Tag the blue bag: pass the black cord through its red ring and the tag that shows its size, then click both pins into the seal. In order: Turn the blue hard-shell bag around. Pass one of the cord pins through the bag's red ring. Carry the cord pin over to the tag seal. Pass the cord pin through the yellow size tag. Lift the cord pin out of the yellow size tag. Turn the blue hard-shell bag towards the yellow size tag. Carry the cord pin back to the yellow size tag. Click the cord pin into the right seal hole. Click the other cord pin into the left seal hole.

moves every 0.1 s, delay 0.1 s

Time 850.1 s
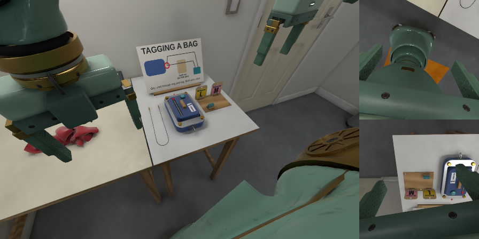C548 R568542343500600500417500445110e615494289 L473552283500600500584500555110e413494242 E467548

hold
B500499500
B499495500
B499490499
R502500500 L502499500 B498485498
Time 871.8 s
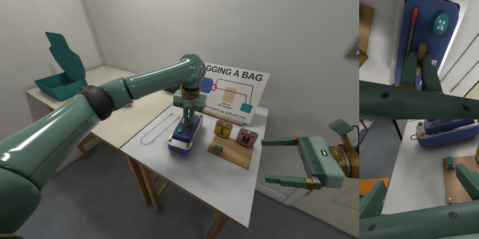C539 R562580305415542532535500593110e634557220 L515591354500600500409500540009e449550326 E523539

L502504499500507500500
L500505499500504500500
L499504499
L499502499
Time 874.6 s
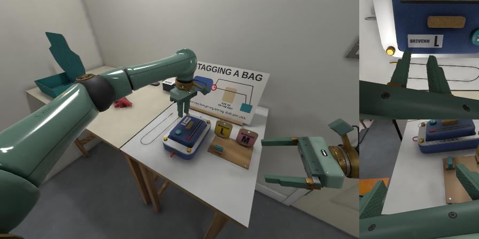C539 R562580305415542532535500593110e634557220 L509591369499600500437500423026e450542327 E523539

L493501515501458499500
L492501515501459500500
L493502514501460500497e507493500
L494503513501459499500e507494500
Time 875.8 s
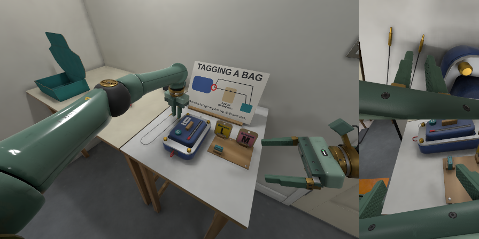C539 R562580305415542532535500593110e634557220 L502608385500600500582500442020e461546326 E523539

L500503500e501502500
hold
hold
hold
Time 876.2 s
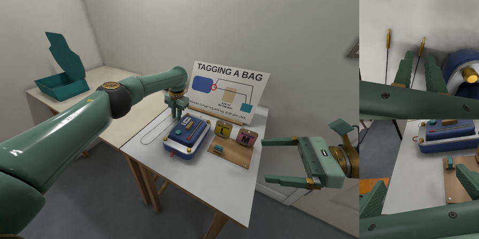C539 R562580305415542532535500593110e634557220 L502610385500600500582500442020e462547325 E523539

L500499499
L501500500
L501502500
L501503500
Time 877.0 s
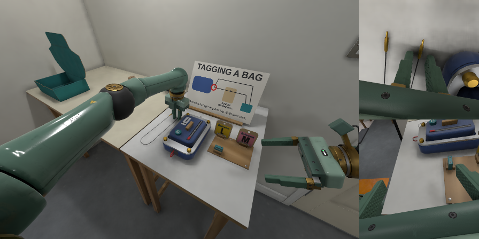C539 R562580305415542532535500593110e634557220 L503612386500600500581500442020e463548325 E523539

L500503499
L500499499
hold
hold
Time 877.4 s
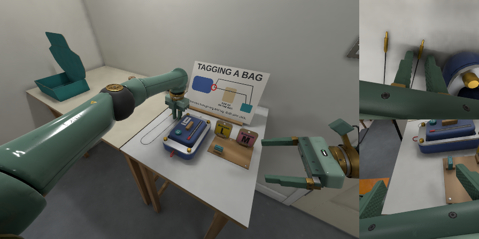C539 R562580305415542532535500593110e634557220 L503612386500600500581500442020e464548325 E523539

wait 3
L500499500500499500480
hold
hold
L499500499
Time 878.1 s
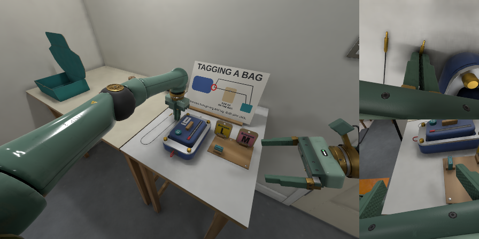C539 R562579305415542532535500594110e634557220 L503612386500600500582500443004e464548325 E523539

L499493499
L500479500
L500475500
L499486499
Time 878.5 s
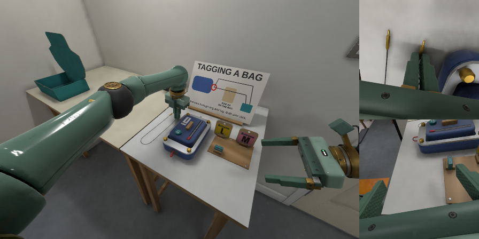C539 R562580305415542532535500594110e634557220 L503608386500600500582500443004e463546325 E523539

hold
hold
hold
R492502500500501499490 L497489494501506499500
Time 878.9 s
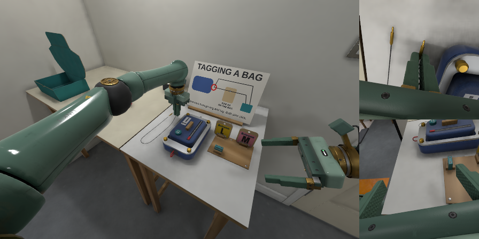C539 R562580305415542532535500593110e634557220 L503605386500600500582500443004e462544325 E523539

R483506502501503498472 L494478488503513498500
R473509503501505496500 L488468482504519497500
R467511503501507495460 L485464475504524497500
R463513504501507494460 L483471470505527498500
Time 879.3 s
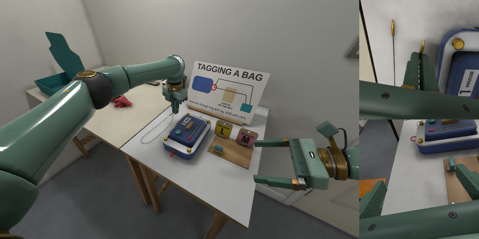C539 R556583306418545536539499592110e633557222 L500596381502600505570502429004e447539327 E523539

R461513504501507494460 L480482467506528499500e449492491
R460513504502507494465 L477494464506529499500e448498487
R460514503502507495460 L476503461506529500500
R461514503501507495479 L476506461507528501500
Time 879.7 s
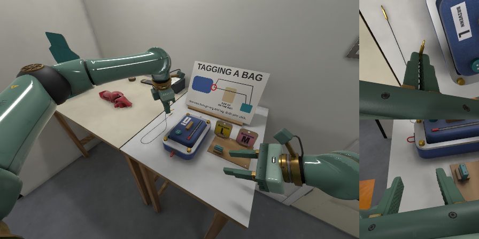C539 R539589308427552545549493587042e629554233 L491588367509599513535510407004e424536323 E523539

R463513504501508495482 L476508460508528501500
R469511506501507496500 L479511461508528502500
R474510508501506497500e479517522 L483513462509528502500
R479509509 L489516465509527503500
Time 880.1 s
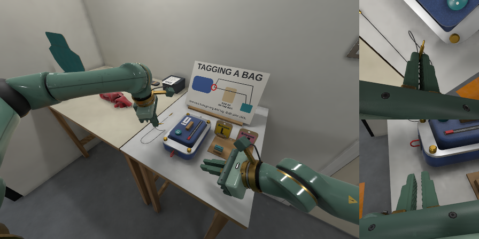C539 R523596310436556553557488582010e620562246 L481591350514597522493523403004e405540314 E523539

R482508508 L495519468509525503500
R484508509 L504518476507518502500
R485508510 L511515482505512502500
R485509511 L517513487503508501500
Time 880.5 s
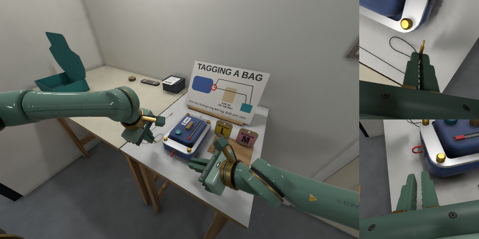C539 R515600314439557555559487580010e613567253 L479599337520594529459535416004e397545308 E523539

R485509510 L520512489502506501500
R486507509 L520511491502505501500
R488506508 L518510493502505500500
R493503504 L510505496
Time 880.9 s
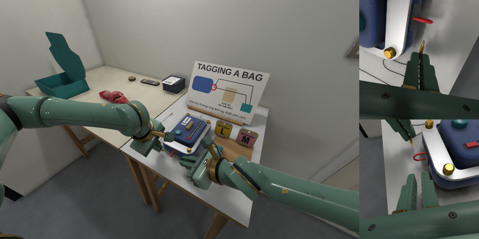C539 R508604319439557555559486580010e606570257 L487605332521593530450537422004e403548313 E523539

R498500501 L503501498
L500499498500500500500
hold
R499501500 L500500500
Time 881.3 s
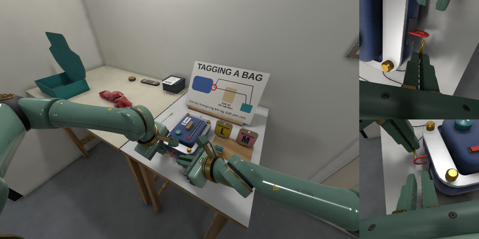C539 R506605320439557555559486580010e604571259 L490606331522593531448538424004e405549314 E523539

R495505504500502500500 L503500500500502501500
R492509508500503500500 L506499500500504501500
R492508508e489505505 L507499498
R494506505500502500500e492502505 L508499495
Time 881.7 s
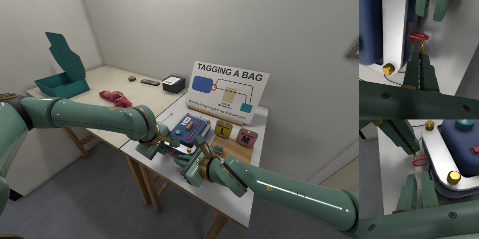C539 R504607322440557556561486578010e601573259 L491606331522593530445537425004e407549315 E523539

R495503504e494502503 L509499493
R495502503 L508500494
L505500496
hold
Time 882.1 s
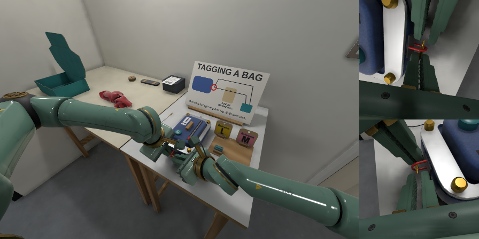C539 R502609325441557557562486577010e598574261 L495607329522593530445537425004e410549317 E523539

hold
R500499500501500500491
hold
hold
